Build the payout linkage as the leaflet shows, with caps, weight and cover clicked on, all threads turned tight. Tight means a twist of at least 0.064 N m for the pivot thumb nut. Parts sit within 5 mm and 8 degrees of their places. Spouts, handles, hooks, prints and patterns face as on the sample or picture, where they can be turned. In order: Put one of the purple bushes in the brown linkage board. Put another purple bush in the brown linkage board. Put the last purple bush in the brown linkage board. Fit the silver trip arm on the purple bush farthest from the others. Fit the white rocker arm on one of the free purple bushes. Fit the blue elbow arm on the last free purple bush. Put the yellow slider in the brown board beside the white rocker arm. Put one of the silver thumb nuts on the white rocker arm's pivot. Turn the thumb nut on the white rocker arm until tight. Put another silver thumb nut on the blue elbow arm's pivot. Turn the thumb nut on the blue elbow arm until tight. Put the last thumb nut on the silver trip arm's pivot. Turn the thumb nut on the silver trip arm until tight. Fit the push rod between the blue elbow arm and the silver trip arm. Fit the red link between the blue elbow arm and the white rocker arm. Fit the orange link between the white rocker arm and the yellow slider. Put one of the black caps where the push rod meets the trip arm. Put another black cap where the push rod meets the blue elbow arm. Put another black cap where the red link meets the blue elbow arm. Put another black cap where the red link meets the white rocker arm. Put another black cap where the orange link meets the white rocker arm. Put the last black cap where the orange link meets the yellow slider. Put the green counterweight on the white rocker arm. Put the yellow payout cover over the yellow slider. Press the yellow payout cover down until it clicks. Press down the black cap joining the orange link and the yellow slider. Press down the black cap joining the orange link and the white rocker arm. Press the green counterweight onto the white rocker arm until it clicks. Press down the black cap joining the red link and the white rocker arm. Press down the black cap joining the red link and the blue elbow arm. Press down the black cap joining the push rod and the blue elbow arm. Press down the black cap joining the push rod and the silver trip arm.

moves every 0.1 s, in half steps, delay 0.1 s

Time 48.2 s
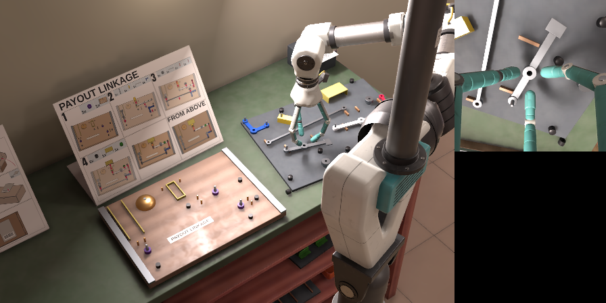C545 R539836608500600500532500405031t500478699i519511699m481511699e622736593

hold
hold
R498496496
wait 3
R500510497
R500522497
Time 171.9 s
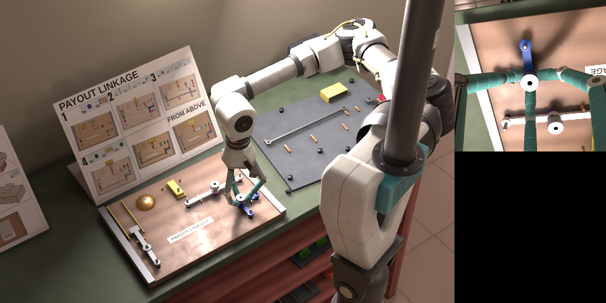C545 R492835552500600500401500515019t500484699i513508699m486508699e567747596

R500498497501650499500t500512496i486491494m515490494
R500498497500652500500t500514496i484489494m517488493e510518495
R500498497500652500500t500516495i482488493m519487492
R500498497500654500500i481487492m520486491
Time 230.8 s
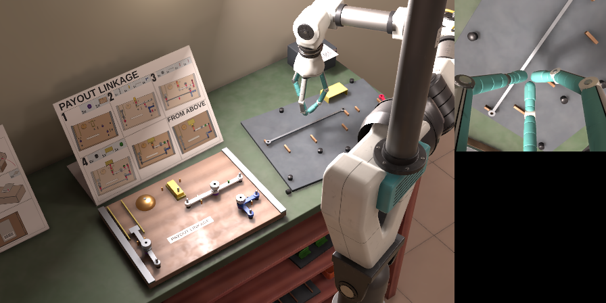C545 R542828629500600500558500418010t500487700i509505700m491505700e622742592

R503542500500512500500
R501528499
R501514496
hold
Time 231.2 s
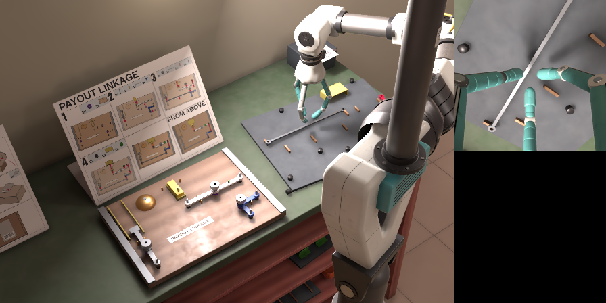C545 R543835630500600499552499415022t500483700i515509699m485508699e622744591

hold
hold
R500478497t500499500i501501500m499501500
R500456497t500493500i506503500m494504500
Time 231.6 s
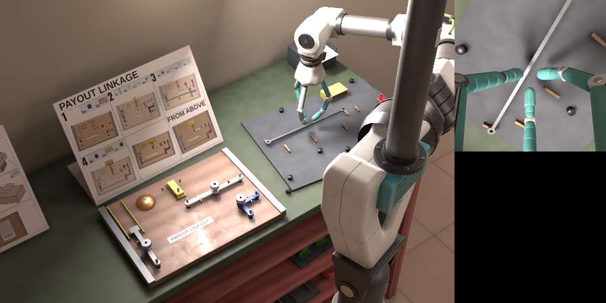C545 R543836630500600500552500414022t500483700i515509699m485508699e622744591

R501426499t500488500i511506500m489506500
R504404498t500485500i514508500m486508500
R511380500501500499500t500484500i515508500m486508500
R517362502t500484500i515508500m486509500
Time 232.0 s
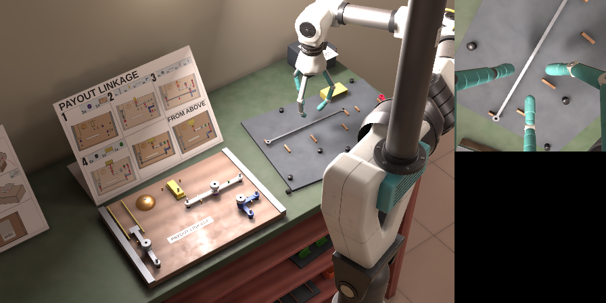C545 R543827630500600500552500414047t500470700i526515699m474515699e623741591

R536358509t500484500i514508500m486508500
R556366514t500490500
R583402523
R600442528
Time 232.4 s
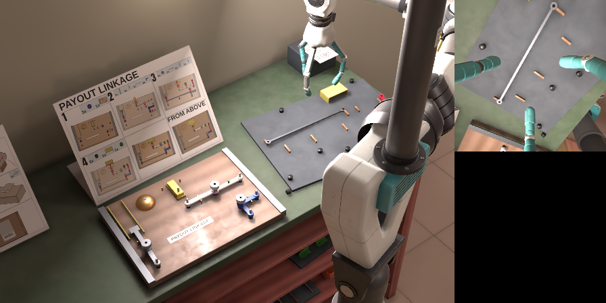C545 R548805632500600501552500414087t500449700i543525699m457525699e628734591

R603476528
R594492526
R573496519
R553498514
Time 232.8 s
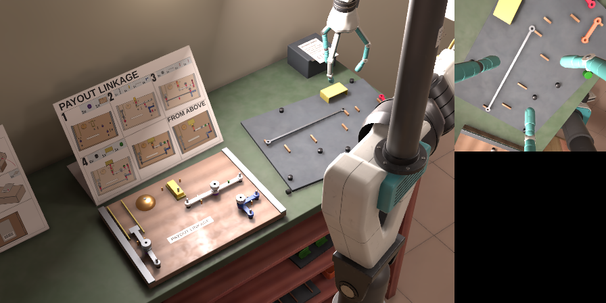C545 R566798637500600500552500415089t500449700i544525699m456525699e637725586

R531496508
hold
hold
hold
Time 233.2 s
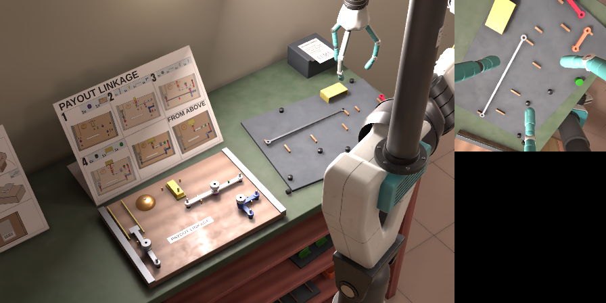C545 R571798639500600500552500415089t500449700i544525699m456525699e641722583

hold
R483508492t500505500i495497500m505497500
R466522487t500511500i490494500m510495500
R440540479t500512500i489494500m511494500
R423556474t500512500i490494500m510494500
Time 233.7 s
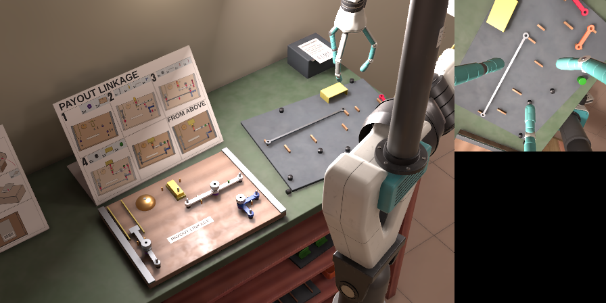C545 R569799638500600500552500415078t500455700i539522699m461523699e640723584

R409576469t500512500i490494500m510494500
R401592467t500513500i490494500m510494500
R407604467t500513500i490494500m510494500
R419608473t500507500i490494500m510494500
